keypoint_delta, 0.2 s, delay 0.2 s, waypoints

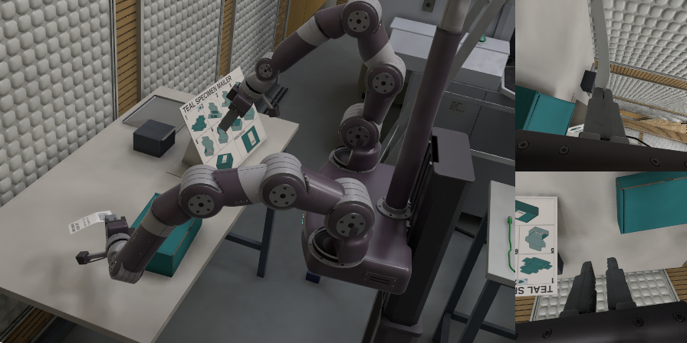R -3 791 1416, -45 88 11, -23 0 -97, 18. L -271 950 1137, -35 17 92, -7 -98 16, 0. Base. Camera 1125, 6 55 83, 99 -11 0

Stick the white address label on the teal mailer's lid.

R427555496521509496520509496 L528508539565505515568505514 B499500501
